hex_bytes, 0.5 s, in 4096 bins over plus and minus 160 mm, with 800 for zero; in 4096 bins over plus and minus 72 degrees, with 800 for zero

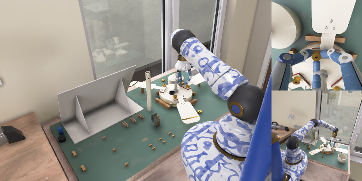R 239 631 1103, 0 100 0, 17 0 -99, 21, tips 0 -19 147, 15 10 146, -17 9 147. Base. Camera 733, -4 52 85, 100 8 0

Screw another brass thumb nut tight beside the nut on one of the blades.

7FF7FA7F47FE8015DBD0A8007F3800821806800800800800800800800
